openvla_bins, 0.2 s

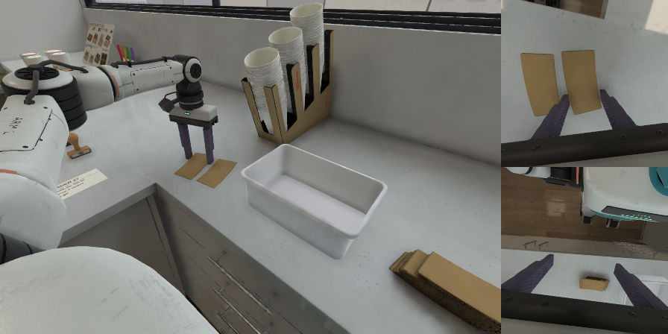R 240 68 0, 0 81 58, -71 -41 57, 128. L -158 -31 731, 0 81 58, -93 -21 29, 65. Base. Head 45 36. Camera 413, 0 -81 -58

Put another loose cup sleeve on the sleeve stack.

128 128 128 128 128 128 255 128 127 128 128 128 128 123 128 128 128 128 128
